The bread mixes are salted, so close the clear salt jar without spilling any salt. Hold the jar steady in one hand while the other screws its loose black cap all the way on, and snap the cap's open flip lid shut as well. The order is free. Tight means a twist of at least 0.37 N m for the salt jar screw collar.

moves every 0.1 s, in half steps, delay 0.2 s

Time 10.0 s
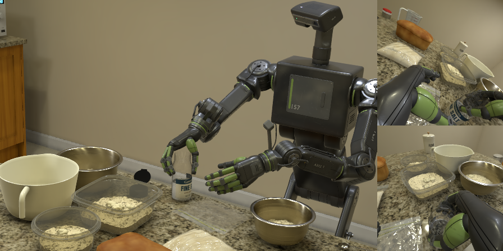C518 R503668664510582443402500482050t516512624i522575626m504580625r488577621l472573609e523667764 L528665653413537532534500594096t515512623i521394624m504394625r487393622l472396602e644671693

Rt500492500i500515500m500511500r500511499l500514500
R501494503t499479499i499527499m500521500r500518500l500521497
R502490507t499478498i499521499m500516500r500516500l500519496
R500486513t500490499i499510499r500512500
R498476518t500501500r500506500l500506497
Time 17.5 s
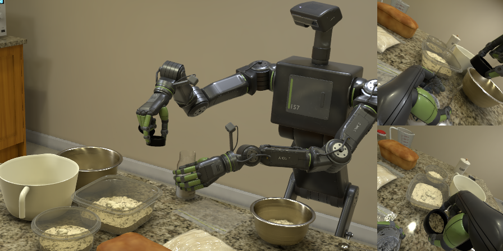C518 R484646671511597477438488422033t515513624i515578625m506544565r491541557l479540552e511642763 L501673670412536531534502594032t516484623i521438624m504435625r488428621l472425609e626663698

R577496504490434505500
R568500503490442505500
R556504502493454502500r500502499
R537506502496472501500
R518500502497488501500
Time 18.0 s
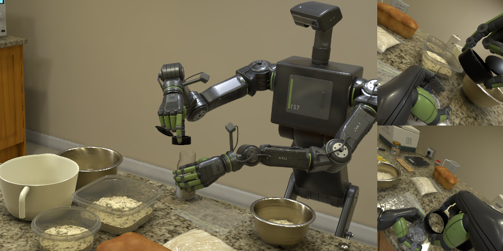C518 R502645671520595476491478403033t515513624i515578625m506545562r490542556l478541551e511648766 L501673670412536531534502594032t516484623i520438624m505435625r488428621l472425609e626663698

R506498502 Lt500463490r500508498
hold
R502498501501500498500
hold
hold
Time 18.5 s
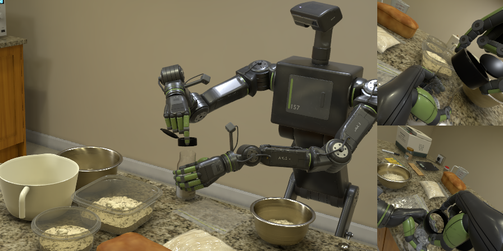C518 R506646672522595477500476403033t515513624i515578625m506545562r490543556l478541551e512649765 L501673670412536531534502594032t516484623i520438624m505435625r487428621l472425609e626663698

R505510497501500503500
R506524494501502504500t506544485
R506524494
R504514495499500502500
R504506493499494504500
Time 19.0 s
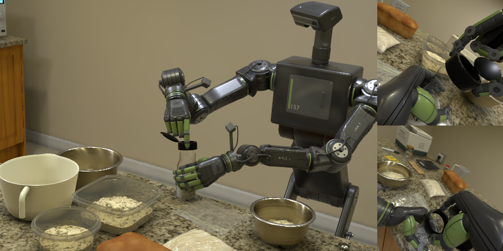C518 R506650670520595477499477403033t516514624i515578625m506545562r490543556l478541551e512651765 L501673670412536531534502594032t516484623i520438624m505435625r487428621l472425609e626663698

R507502492499488504500t503543486
R508498488499484504500 Lt499463490i500519493
R506498487499484504500
R506502489501486504500
R504504493503486505500
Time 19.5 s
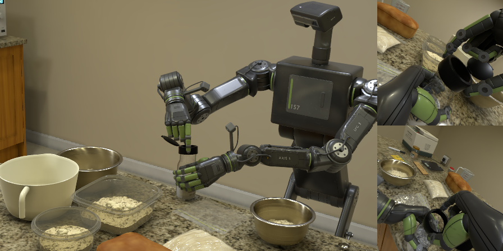C518 R507651668520596478509476403033t517514624i515578625m506545562r490543556l478541551e513650764 L501673670412536531534502594032t516483623i521437624m505435625r487428621l472425609e626663698

R504504493510484508500
R505504491516484508500
R505504491520484509500
R506504494520486509500
R505502497513492506500
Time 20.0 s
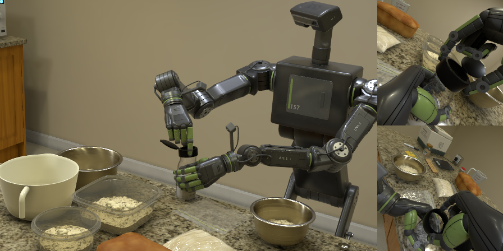C518 R507653667517598491523487404033t518513624i515578625m506545562r490543556l478541551e515642758 L501673669412536531534501594032t516483623i522438624m505435625r487428621l472425609e626662698

Rt499544486
hold
hold
R504504501502488507500 Lt498464491i498518495l502502500
R506508502504476514500
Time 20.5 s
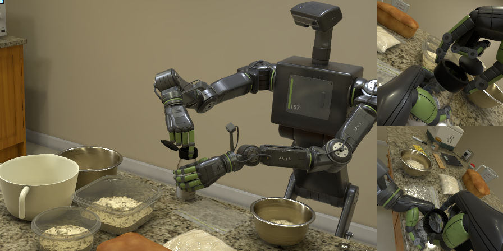C518 R507653667514599499529495404033t518513624i515578625m506545562r490543556l478541551e518635753 L501673670412536531534501594032t516483623i522438624m505435625r487428621l472425609e626662698

R506512502501472515500
R503512503498474514500 Li500521493r501509498l501502500
R503508503494474511500
R503504503494478511500 Lt504459487i500525491m500513495r501505499l499501500
R504504501496504507500
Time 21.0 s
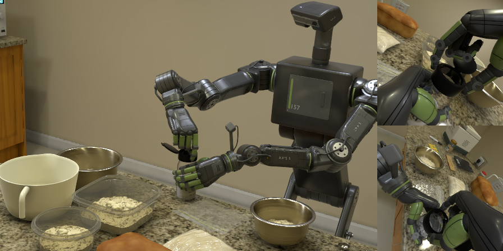C518 R507656668504600502548500412033t517514624i515578625m506545562r490543556l478541551e520632751 L501673670412536531534502594032t515483623i521436624m505435625r487428621l473424609e626662698

R503504499499534504500
R502504501500564500500t498544486
R502504501500586500500
R502504501500594500500
R503504499500598500500e496520511
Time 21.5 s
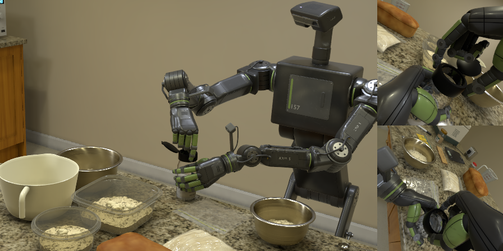C518 R507656668500600501523500403033t516513624i516578625m506545562r490543556l478541551e517639754 L501673670412536532534501594031t517482623i526438624m505435625r488427621l473423609e626662698

R503502499499598502500
R500502500499598502500t506544486
R500502500499598502500
R501502498499598502500
R501500498499598502500t509544486
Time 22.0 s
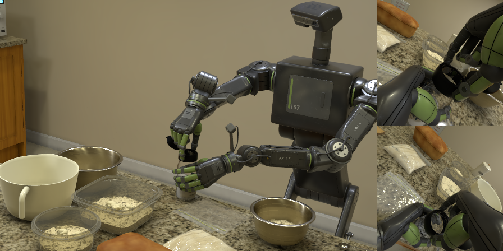C518 R507656668501600500440500420033t511513624i516577625m506545562r490543556l478541551e517644756 L501673670412536532534501594031t517482623i526438624m505435625r488427621l473423609e626662698

R500500500497598501500
R499498502494598500500
R501498503491596501500
R501498503491586503500
R503498503491570503500t511545486e551442466
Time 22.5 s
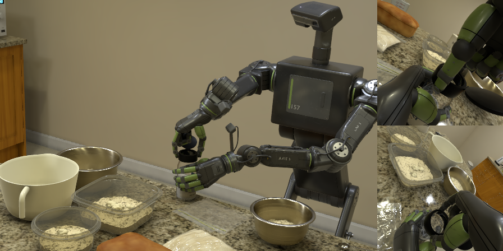C518 R507656668501600497400501496033t511513624i516577625m506545562r490543556l478541551e530638743 L501673670412536532534501594031t517482623i526438624m505435625r488427621l473423609e626662698

R503498503494542504500
R499496502497518503500
R499496502
hold
hold
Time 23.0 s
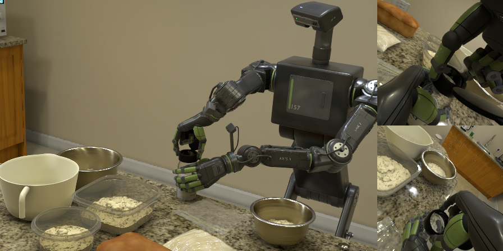C518 R507656668497600492407500537033t512513624i515578625m506545562r490543556l478541551e541628736 L501673669412536532534500594031t517482623i526438624m505435625r488427621l473423609e626662698

Rt511545485i506457484
hold
hold
Rt508540489i507461487
Rt503519497i503481497
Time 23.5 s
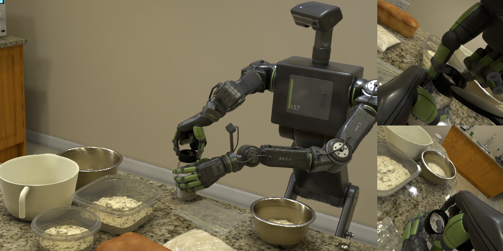C518 R507656668497600492407500537033t515513624i513578625m506545562r490543556l478541551e540628736 L501673669412536532534500594031t517482622i526438624m505435625r488427621l473423609e626662698

Rt499500500i500501500
Rt499497500i500503500
Rt500496500i500504500
Rt501488499i500512500m500499504r500499502l500499502
R503498503t501489500i502515500m500499506r500498506l500499503
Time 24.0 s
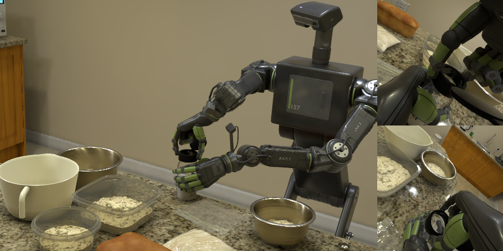C518 R507656667497600492407500537037t513510624i513581625m506545562r490543556l478541551e541628736 L501673670412536532534501594030t516483622i526438624m505435625r488427621l473423609e626662698

Rt501494500i502509500r500499504
Rt501500500i502501500m500500506r500497504l501499505
Ri500497500m500500506r500498504
R503496505t500502500l500500503
R503488505503490499500i500499500l500500502e490490505
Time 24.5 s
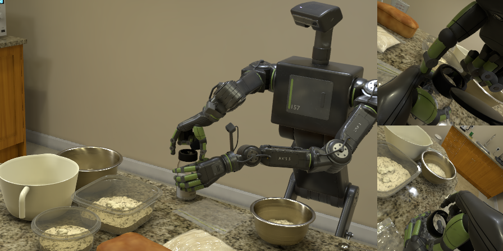C518 R507656667497600492407500537051t515502624i515592625m506544571r490540562l479540557e541628736 L501673670412536531534502594030t515483622i526439624m505435625r488427621l473423609e626663698

R503478505507476498500m500500501r500500502
R501466504509454499500 Lt505459487i494522492m499513495
R503460503511432497500r500501501l500500501
R503462503509414499500r500501501
R504470501504402499500
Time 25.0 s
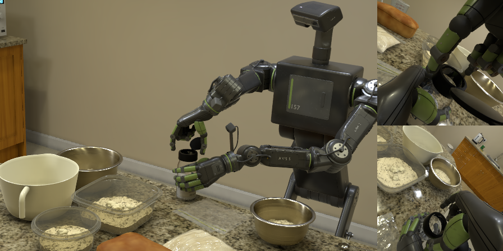C518 R507651668499600497401499513050t515503624i515591625m506544574r490539565l478539559e536628738 L501673670412536531534502594030t515483622i526439624m505435625r488427621l473423609e626663699

R501482503502396501500e431522555
R501490503500394500500
R503496503501392498500
R504496501501392498500
R504498501498392499500
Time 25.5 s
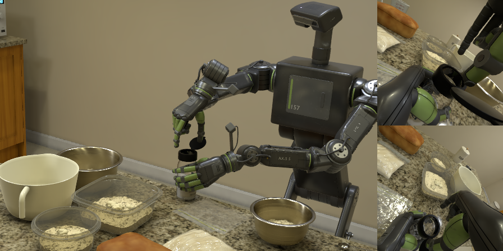C518 R507646668500600501430500428050t515503624i515591625m506544574r490540566l478540559e519633752 L501673670412536531534502594030t516482622i525438624m504436625r488427621l472423609e626663698

R502500501498392499500
R502504501499394502500
R504508501498396506500
R506514502495408509500
R506516502492424510500
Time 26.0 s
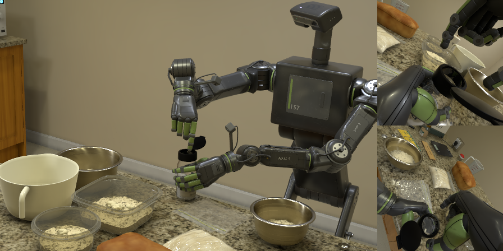C518 R507647668499600500522501402050t515503624i515591625m506544574r490540566l478540559e515633756 L501673670412536531534502594030t516482622i525438624m504436625r488427621l472423609e626663698

R505512504494452506500
R503502503497478503500 Lt506459487l499503500
hold
hold
R505512504499494502500t500503500i500496500
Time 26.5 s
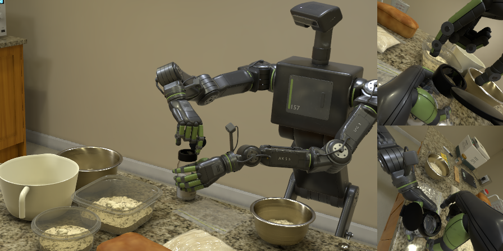C518 R507650668495600494565499424050t515503624i515591625m506544574r490540566l478540559e519628751 L501673670412536531534502594030t516483622i525438624m504436625r488427621l472423609e626663698

R507524504499486504500t500506500i500494500 Lr500505499l500504500
R505526504499484504500i500494500
R505520504499488502500t500505500i500494500
R505514504499492502500t500505500i500494500
R505508504t500505500i500494500
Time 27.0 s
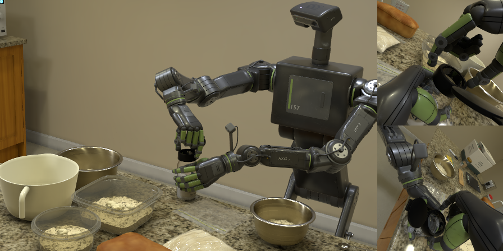C518 R507654668493600493571500430042t515508624i515585625m506544574r490540566l478540559e520629751 L501673670412536531534502594030t517483622i525438624m504436625r488428621l472424609e626663698

Rt500500501i500495500
R503498503t500499500i500499500
Rt501516499i501485499m500500499r500500499l501500499
R503498503500502500500t502533494i503469493m500500497r500500497l501500497
R504498501501518496500t504545487i506458485
R504498501504540493500i506459485m500500497r500500497
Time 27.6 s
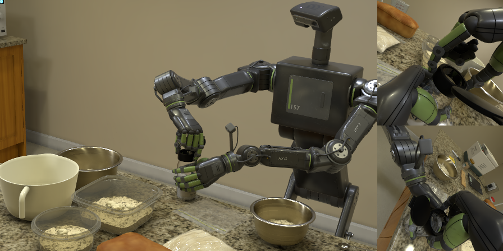C518 R507656668493599493573500432036t515510624i515579625m506544574r490540566l478540559e520630750 L501673670412536531534502594030t517483623i525438624m504436625r488428621l472424609e626663698

R504500501508570490500t505546485i508457483m500500497r500500497l500500498 Lt503459487r500505499
R504500501508590488500m500500497l500500498
R504500501503600490500m500500497r500500497l500501498
R506502502499602496500
R506502500501604498500m500500497r500501497l500501498
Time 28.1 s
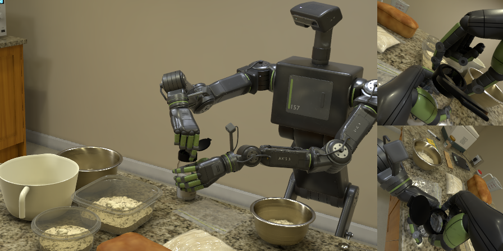C518 R507656668498600500534500406033t514513624i513578625m507544569r490540561l479540555e515638756 L501673670412536531534502594030t516483622i525438624m504436625r488428621l472424609e626663698

R507502498500604500500t505544486m500500497l500501498
R505502497500604500500
R504502499500604500500t505544486i508456483m500501498r500501498l500501498
R503502499499604502500
R503502499501604503500
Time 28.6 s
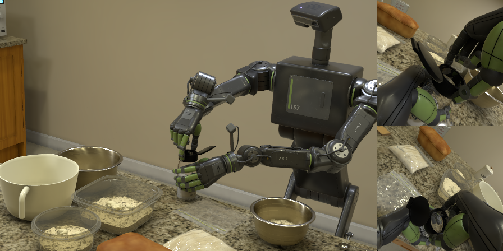C518 R507656668501600500444500417033t513513624i513578625m507544565r490541558l478541553e516643757 L501673670412536531534502594030t516483622i525438624m504436625r488427621l472423609e626663698

R502500501497604501500t508544486m500500499r499501499
R501500503494602500500
R503500503493590502500
R503500503494572504500
R503498503496542505500t511544486r500501500
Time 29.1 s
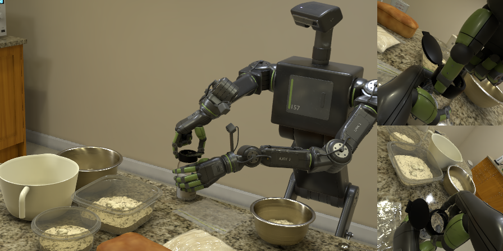C518 R507657668501600497400501497033t509513624i514578625m507545563r490542556l478542551e531637742 L501673670412535532534502594030t516482622i525438624m504436625r488427622l472423609e626663698

hold
R501498504499502502500
hold
Rt511544486i507456484
Rt509535492i505466490
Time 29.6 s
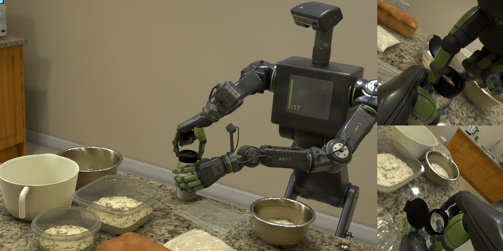C518 R507657668499600494405501531033t510513624i514578625m507545563r490543556l478542551e539631737 L501673670412535532534501594030t516482622i525438624m504436625r488427622l472423609e626663698

Rt503512499i502488499
Rt499499500i500501500 Li495524491m501514494
Rt500497500i500503500
Rt500496500i500505500
Rt503485499i500516500m500499505r500499502l501498502
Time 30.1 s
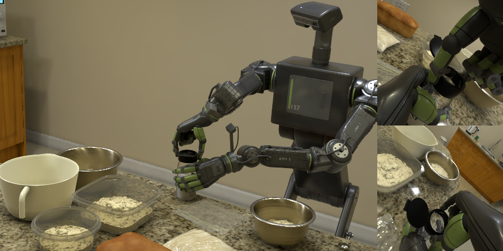C518 R507657668499600494405501531035t510512624i514579625m507545563r490543556l478542551e539631737 L501673670412535532534501594030t516482622i527439624m504436625r488427622l472423609e626663698

Rt504487500i501515500m500499506r500498506l500499503 Li490519493m500511495
R503498503t504492500i501508500m500500507r500499504l501498505
R503496503502496501500t502500501m500500506r500499503l500499503 Lt506458488i491521492
R504482501504482499500t501502500i500498500m500500505r500500502l501498503
R502468501507462498500t501502500l501499503e476488509
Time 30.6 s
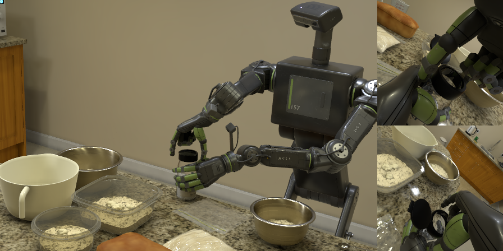C518 R507657668498600494405500531056t514498624i515595625m507544568r490541560l478540554e539631737 L501673670412536531534502594030t515483622i526439624m505437625r487428622l472423609e626663698

R497464495509438499500m500500502r500500502
R492470491506420500500r500500502l500500502
R489484484504410499500r500500502
R487494477502406501500r500500502l500500501
R492498468500404500500 Lt503459487i500524491l502503500
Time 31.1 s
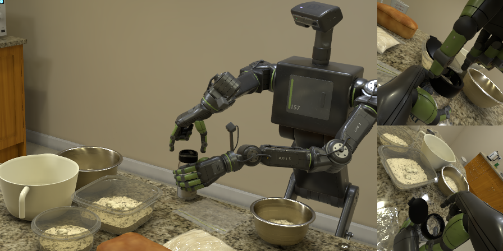C518 R506651667500600500401500488053t515501624i515593625m507544574r490541563l479539558e531632742 L501673670412536531534502594029t516483622i520438624m505438625r487429621l471425609e626663698

R500500462498404499500
R509500465499406497500r500499501
R518500472498408499500
R518490491498418499500 Li497523491l500502500
R514482515498430499500
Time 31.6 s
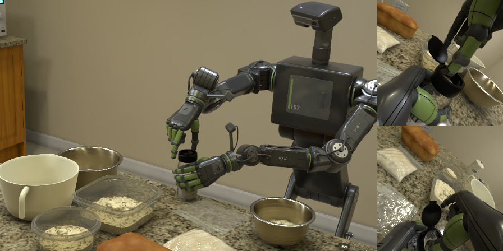C518 R505650658500600501446501416053t515501624i515593625m507544574r490541565l479539559e523634748 L501673670412536531534502594029t517483622i523439624m505438625r488430621l473426609e626663698

R505472535498446499500
R495468547500460500500
R491472554500464500500
R490478556500462500500e472494527 Lt503460488i502524491r499503500
R488484555500454500500
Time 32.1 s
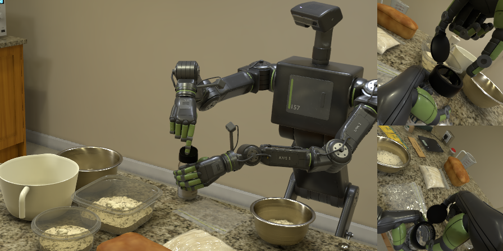C518 R506645664500600500505500400053t515501624i515594625m507544574r490540566l479539559e518633753 L501672670412536531534503594029t516482622i517438624m505439625r488430621l471426609e626663698

R486490554502448501500
R489506553503458499500 Li503525491r500504499l500502500
R496524549501472498500
R501536542500486500500
R504536533500494500500 Lt502460488i498522492l498503500
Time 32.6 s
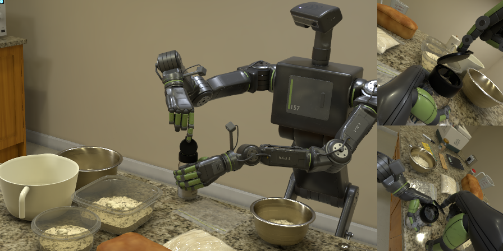C518 R502643677500600500541500409053t515501624i515594625m507544574r490540566l479539559e513632758 L501672670412536531534503594029t515482622i518438624m505439625r486430622l471426609e626663698

R505530518
R504522508
R504516501
hold
Ri501496500
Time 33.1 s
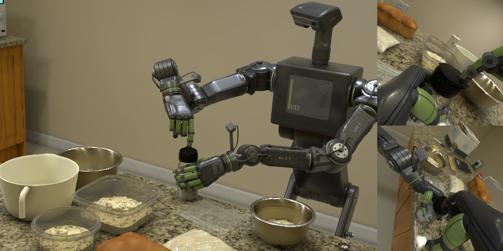C518 R502651684500600498548498412054t515501624i515596625m507544574r490540566l479539559e510641765 L501673670412536531534502594028t515482622i522439624m505438625r486430622l471424609e626663698

hold
Ri501496501
R502516501i500495501
R502522501
R499526502i500495501
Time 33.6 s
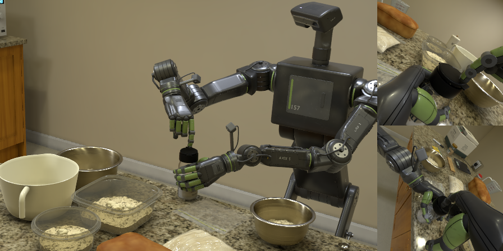C518 R502651684501600497548497412054t515501624i515595625m507544574r490540566l479539559e510641765 L501673670412535531534502594028t515482622i522439624m505438625r486430622l471424609e626663698

R499524502i500495501
R498524499
R498522499510502503500i500493501
R498510499510506503500i500493502
R499496496510510503500i500492502
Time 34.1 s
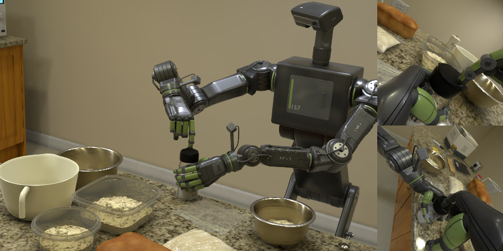C518 R503652684502600496548495412054t515501624i515596625m507544574r490540566l479539559e509643765 L501673670412535531534502594028t514482622i522439624m505438625r486430622l471424609e626663698

R506482483507510504500
R512474468505510504500
R523476451i500500499
R526488441i500504499
R522494446i500505499
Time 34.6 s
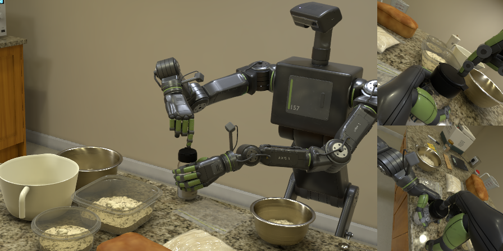C518 R503648679501600499542499409050t515501624i515588627m507544574r490540566l479539559e511639762 L501673670412536531534502594028t515482622i522439624m505439625r486430622l471425609e625663698

R518496459
R509498480499502502500
R504498495
Lt504460488m499509496l499504500
hold
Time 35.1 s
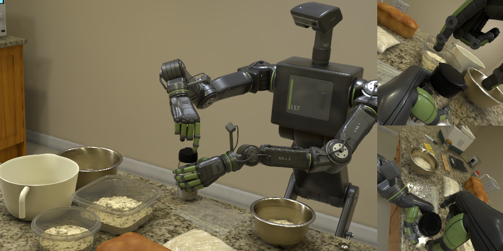C518 R507648668500600500541500409053t515501624i515593626m507544574r490540566l479539559e518631752 L501673670412536531534502594028t515482622i522439624m505439625r486430622l471425609e625663698

hold
hold
R504498501
R504498499
Lt503460488m500508497
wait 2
R504516501499482504500t500506500i500496500
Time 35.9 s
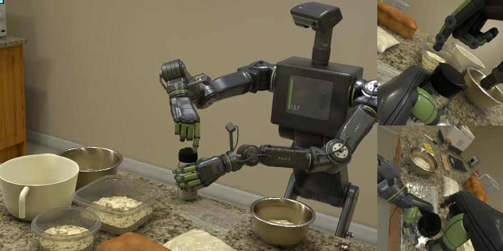C518 R507648668500600500541500409053t515501624i515593626m507544574r490540566l479539559e518631752 L501673670412536531534502594028t515482622i522439624m504438625r486430622l471425609e626663698

R504532501495466509500
R504538501495460509500t500506500i500496500
R504532501494462506500t500505500i500496500
R506520502494472504500t500505500i500496500
R505510504497482503500t500505500i500496500
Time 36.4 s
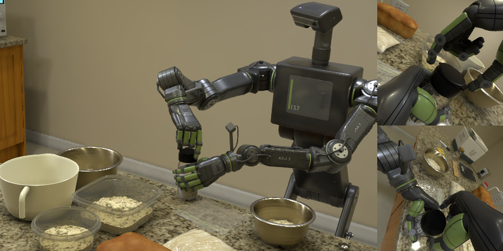C518 R507654668495600497561500421045t515506624i515589626m507544574r490540566l479539559e519632751 L501673670412536531534502594028t515482622i522439624m503438625r486430622l471425609e626663698

R503502503t500505500i500496500
Rt500504500i500496500
Rt500503500i500496500
Rt500498500i500495500
Rt500506500i500494500 Lt502460488l498504500
R504498501500502500500t501524496i502478496m500500498r500501498l500501498
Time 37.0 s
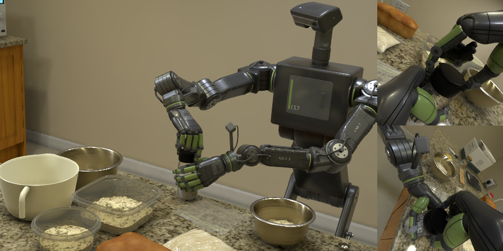C518 R507657668494600494569499428036t515512624i515582626m507544574r490540566l479539559e520632750 L501673670412536531534502594028t515482622i522439624m503438625r486430622l471425609e626663698

R504498501503518499500t503540489i504464489m500500497r500500497l501500497
R504498501506540496500t504544486i505459486m500500497l501500497
R502500501505564491500t505545485i505457485m500500497r500500497l501501497
R502500501505582491500m500500497r500500497l501500497
R502500501502592492500m500500497l500500498e481538532
R504502499499594496500m500500497r500500497l500500498
